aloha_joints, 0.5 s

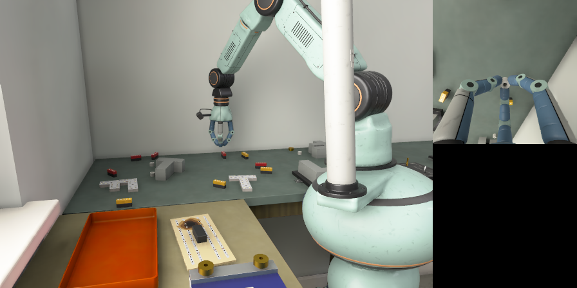R joints 6 33 98 1 41 42, 503 -52 80, 1 0 -100, 66 -75 0, 12, tips 0 -14 146, 12 7 146, -12 7 145. Torso joints 280. Base. Camera -327 775 381, 70 -67 -25, -70 -72 0
[0.101, 0.573, 1.718, 0.023, 0.712, 0.734, 0.08, 0.000, -0.014, 0.146, 0.012, 0.007, 0.146, -0.012, 0.007, 0.145, 0.280, 0.000, 0.000, 0.000]

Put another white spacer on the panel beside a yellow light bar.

[0.293, 0.422, 2.039, 0.070, 0.554, 0.501, 0.00, 0.000, -0.006, 0.142, 0.000, 0.000, 0.139, -0.001, 0.001, 0.139, 0.280, 0.000, 0.000, 0.000]
